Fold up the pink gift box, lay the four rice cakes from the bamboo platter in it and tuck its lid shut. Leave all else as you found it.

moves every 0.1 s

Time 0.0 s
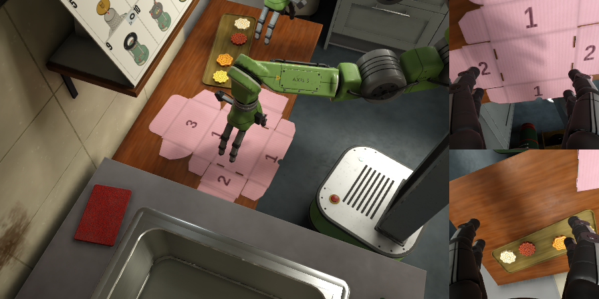C558 R541717501500600500440500420126t518426647i518574647m482574647r482426647e617669492 L513726399500600500560500580126t518574647i518426647m482426647r482574647e591669403

R502499500 L501499500
Lt500502499i500498499m500498499r500502499
L502499500t500510495i500490495m500490495r500510495
Lt500519488i500480489m500480489r500520489
Lt500522484i500476485m500476485r500524485
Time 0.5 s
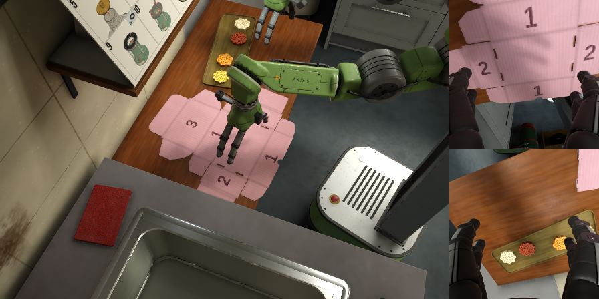C558 R541717501500600500440500420126t518426647i518574647m482574647r482426647e616669492 L514726399500600500560500580126t518589638i518412640m482412640r482588640e591669403

Lt500517486i500481487m500481487r500519487
hold
Li500496496m500496496r500504496
hold
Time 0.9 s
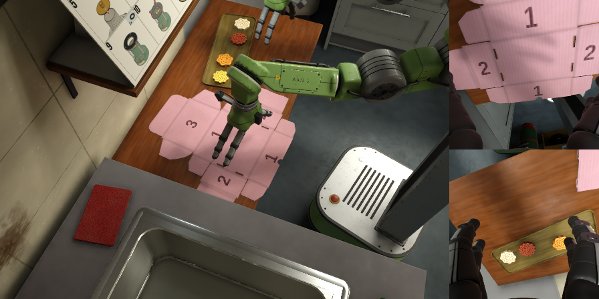C558 R541717501500600500440500420126t518426647i518574647m482574647r482426647e616669492 L514726399500600500560500580126t518601627i518398629m482398629r482602629e591669403

hold
Rt500498499i500503499m500503499r500497499
Rt500490495i500510495m500510495r500490495
Rt500481488i500520489m500520489r500480489
Rt500478483i500524484m500524484r500476484
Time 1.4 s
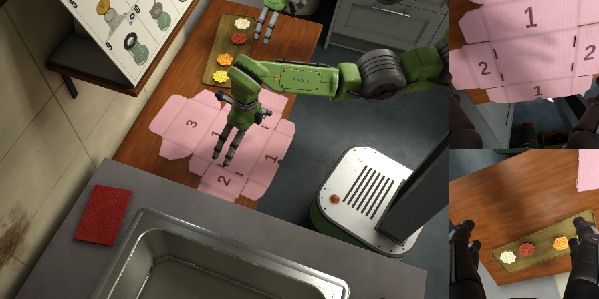C558 R541717501500600500440500420126t518416641i518583642m482583642r482417642e616669492 L514726399500600500560500580126t518601627i518398629m482398629r482602629e591669403

Rt500483485i500519486m500519486r500481486
Rt500491491
Rt500497497
hold
Rt500501501i500499500m500499500r500501500 Lt500499500r500499500
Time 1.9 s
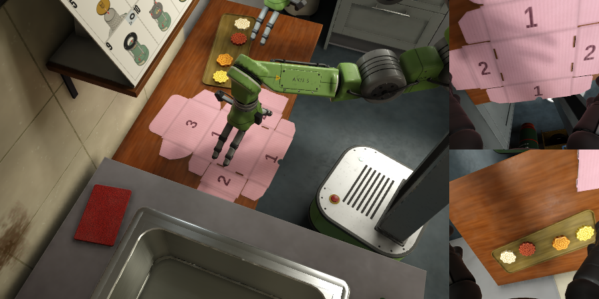C558 R541717501500600500440500420126t518400627i518601629m482601629r482399629e616669492 L514726399500600500560500580126t518601627i518398629m482398629r482602629e591669403

R497499509504499503500t500507506i500493504m500493504r500507504 L500499505500506500500t500493505i500507504m500507504r500493504
R491498524511497506500t500512511i500488508m500488508r500512508 L498498513500516501500t500488509i500513508m500513508r500488507
R486496544519497510500t500512510i500487508m500487508r500513508 L497498523499528501500t500488510i500513508m500513508r500487508
R484492564527497514500t500512509i500488508m500488508r500512508 L495497532499539501500t500489508i500512508m500512508r500488508
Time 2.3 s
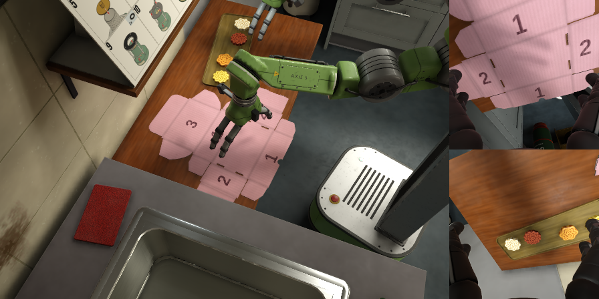C558 R537716511492599515442508419126t518411637i518590637m482590637r482410637e617670492 L512726404499600499576501565126t518590636i518409636m482409636r482591636e590669405

R488486575532497515500t500513508i500490507m500490507r500510507 L495496537499545501500t500490507i500512508m500512508r500488508
R494479578534497515500t500512507i500488507m500488507r500511507 L496496539499547502500t500490507i500512508m500512508r500489507
R503471576535498514500t500510505i500488506m500488506r500512506 L498496539499547502500t500491506i500511507m500511507r500490506
R511463573537499513500t500507502i500488504m500488504r500513504 L500496540499547501500t500493504i500505503m500505503r500496502
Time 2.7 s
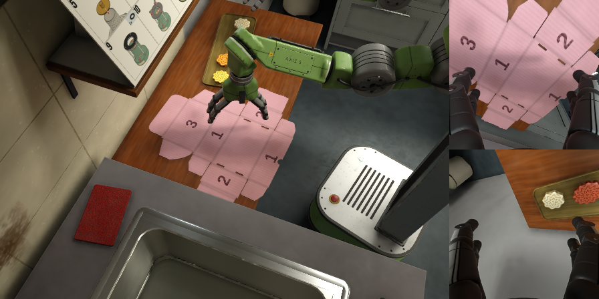C558 R533708544472578556442532426126t518426646i518576645m482576645r482423645e624677495 L510725420497600498600503502126t518578645i518422645m482422645r482577645e588671410

R518455566538499511500t500506501i500490502m500490502r500512502 L501496540498547501500t500499501i500504502m500504502r500497502
R525449559539498510500i500488500m500488500r500511500 L502497540498547501500t500499500
R531443550540497508500t500504500i500489500m500489500r500511500e520516501 L503496540498547501500t500502499i500502501m500502501r500501500e496507515
R536437540542496506500t500506499i500490499m500490499r500509499e537523501 L505496541498547501500t500495501i500510503m500510503r500491503
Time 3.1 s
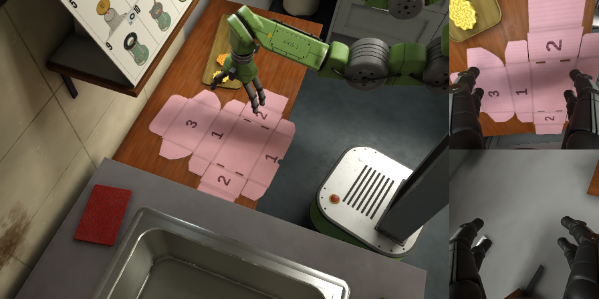C558 R541686570462534586437559449112t518432647i518561647m482561647r482439647e637687497 L510724437495600498578503438126t518575646i518426647m482426647r482575646e587673416

R539433525544494503500t500509499i500496500m500496500r500504500e541525499 L507496541498547501500t500499501i500501500m500501500r500499501
R541432509545493499500t500509500i500497500m500497500r500502500e542523497 L509496541498547501500i500498499m500498499
R535433492544492496500t500500501i500493501m500493501r500507501e540518495 L508495535498541501500t500501500r500503499
R527442478542489492500t500508501i500481500m500481500r500520500e538515493 L508497527498531501500
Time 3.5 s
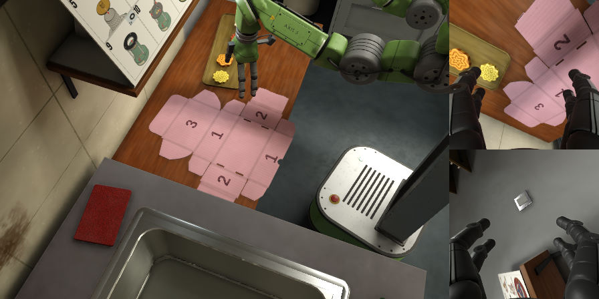C558 R556657576452479585441580486097t518441647i518555647m482555647r482445647e654696495 L512723454492600499523500403126t518574647i518427647m482427647r482574647e586675423

R514456465539486489500t500503500i500501500m500501500r500499500e534512493 L505498516499519501500
R502470455535484486500t500509499i500496500m500496500r500504500e528508493 L503499506500508500500
R491486455527483486500t500499499i500510499m500510499r500490499e520504495 L501500501
R485497461519484488500 L500499499501500500500
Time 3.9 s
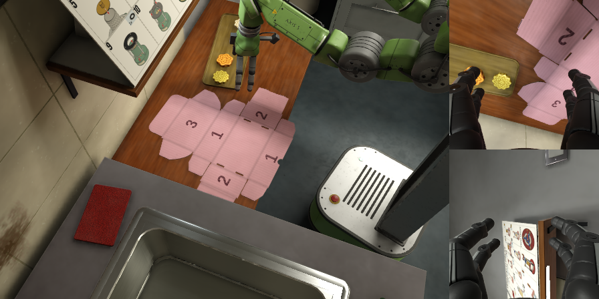C558 R557644558430456555457589516085t518448647i518549647m482549647r482451647e666699492 L514722459492600499505499400126t518574647i518427647m482427647r482574647e586675424

R483503465514484489500
R482508463512483489500i500503500m500503500r500497500
R480521456511478485500 L502499500
R479537449509474481500e508481497
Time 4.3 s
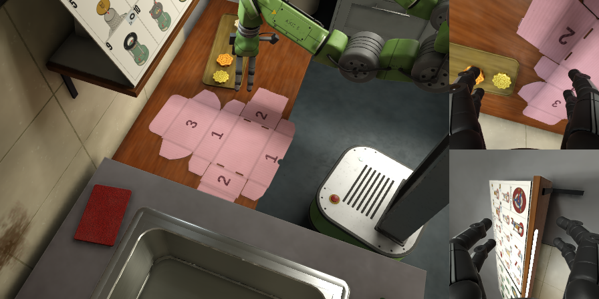C558 R547649542411462527468592523095t518445647i518556647m482556647r482444647e670692490 L513722459491600500505500400126t518574647i518427647m482427647r482574647e586675424

R485550447506472479500
R494557448503471478500
R506560449500470477500
R516559449499470478500
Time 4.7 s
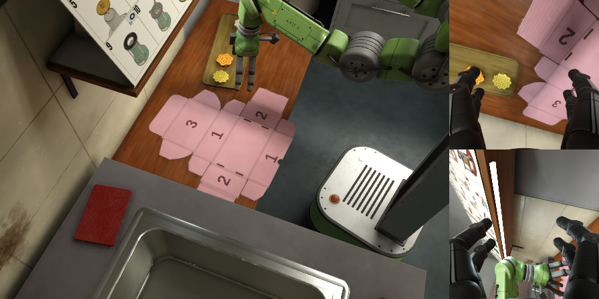C558 R544672518401491487489597519095t518445647i518556647m482556647r482444647e673688489 L513722459491600500505500400126t518574647i518427647m482427647r482574647e586675424

R527556449498471479500
R536552450499471480500
R544547453500471481500
R549544457501471482500
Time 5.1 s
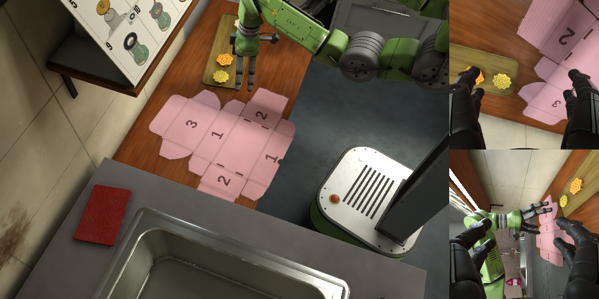C558 R558696497416518449510598518095t518445647i518556647m482556647r482444647e677688488 L514722459491600500505500400126t518574647i518427647m482427647r482574647e586675424

R553541462504471483500
R552538470507472484500
R543531480508477487500
R531521489507484491500
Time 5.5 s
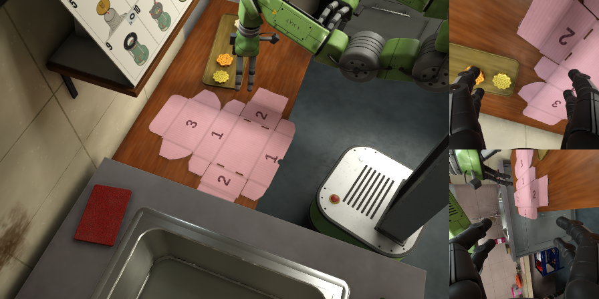C558 R579712483445539426522592532095t518445647i518556647m482556647r482444647e678686487 L514722459491600500505500400126t518574647i518427647m482427647r482574647e586675424

R516510495
R506503498502497499500
hold
R501499500
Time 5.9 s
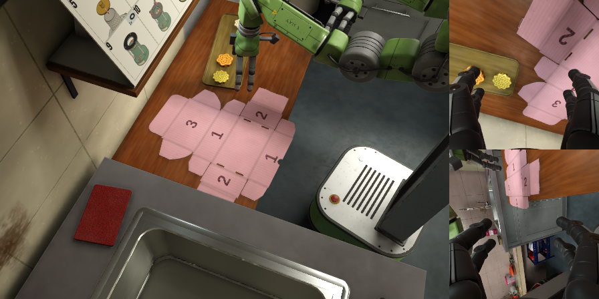C558 R584715482452544424523590537095t518445647i518556647m482556647r482444647e678686487 L513722459491600500505500400126t518574647i518427647m482427647r482574647e586675424

hold
hold
R501499499
L502499499
hold
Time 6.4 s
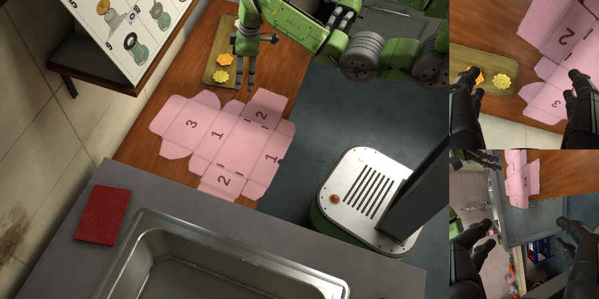C558 R584715482452544424523590537095t518445647i518556647m482556647r482444647e678686487 L514722459491600500505500400126t518574647i518427647m482427647r482574647e586675424

hold
hold
R501499500 L501499500 B500501502
B500505513
B501512531
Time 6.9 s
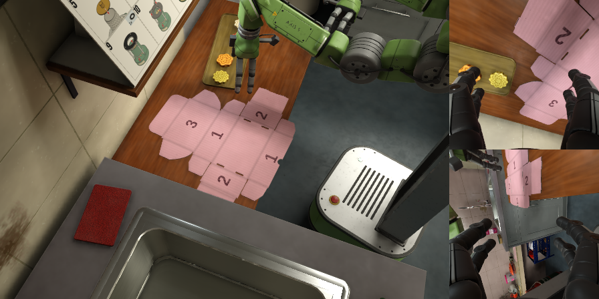C558 R582715480454543423522590538095t518445647i518556647m482556647r482444647e677686487 L513722454491600499508500400126t518574647i518427647m482427647r482574647e586675422

B501519548
B501524559
B500525562
B500523558
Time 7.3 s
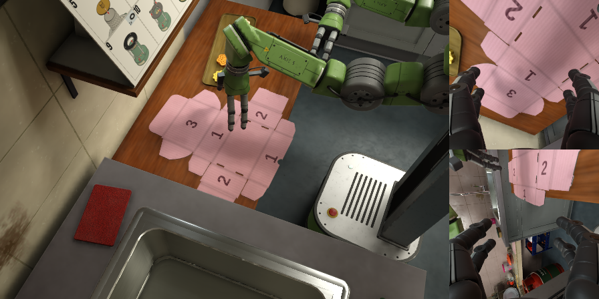C558 R568715455468544416515590541095t518445647i518556647m482556647r482444647e662686480 L505722418492600498525500403126t518574647i518427647m482427647r482574647e583675402

R503499500 B500518547
B501511530
hold
hold
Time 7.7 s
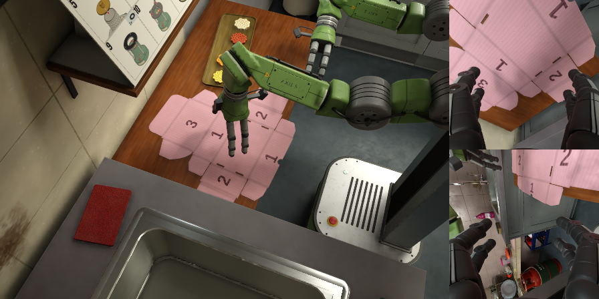C558 R565715444474544414512590542095t518445647i518556647m482556647r482444647e655686475 L504722403492600498532501405126t518574647i518427647m482427647r482574647e584675389

hold
hold
hold
hold
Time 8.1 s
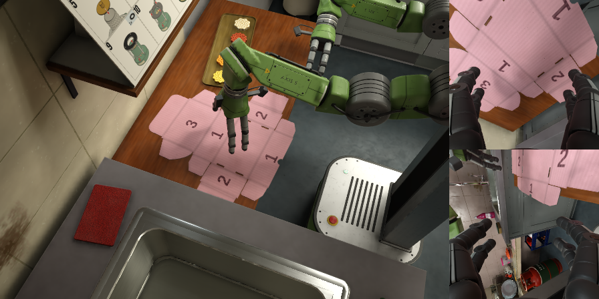C558 R565715446474544414512590542095t518445647i518556647m482556647r482444647e655686475 L504722404492600497532500405126t518574647i518427647m482427647r482574647e583675390

hold
hold
hold
hold
